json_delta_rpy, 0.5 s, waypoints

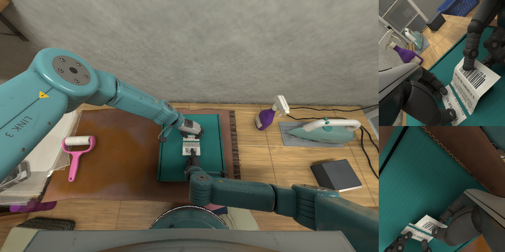R 448 -10 102, 94 4 -34, -34 28 -90, 0, tips 15 38 124, 17 56 125, 6 45 63. L 531 -9 83, 0 0 -100, -1 100 0, 30, tips 15 -24 124, 21 -69 125, 4 -69 125. Base. Head 0 65. Camera 284 0 725, 42 0 -91, 0 -100 0

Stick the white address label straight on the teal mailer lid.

{"right": {"position": {"x": 0.2, "y": 0.1, "z": -0.1}, "rotation": {"roll": -0.1, "pitch": 0.0, "yaw": 0.0}, "grip": 0.08, "thumb": {"thumb_x": 0.6, "thumb_y": -5.8, "thumb_z": 0.6}, "index": {"index_x": -1.8, "index_y": 10.7, "index_z": 0.3}, "middle": {"middle_x": 0.1, "middle_y": -1.0, "middle_z": 8.6}}, "left": {"position": {"x": 0.0, "y": 0.9, "z": -1.9}, "grip": 0.32, "thumb": {"thumb_x": -0.2, "thumb_y": 0.7, "thumb_z": 0.6}, "index": {"index_x": 0.0, "index_y": -0.1, "index_z": 0.0}, "middle": {"middle_x": 0.1, "middle_y": -0.5, "middle_z": 0.2}}, "head": {"pan": 0.1, "tilt": 0.0}}
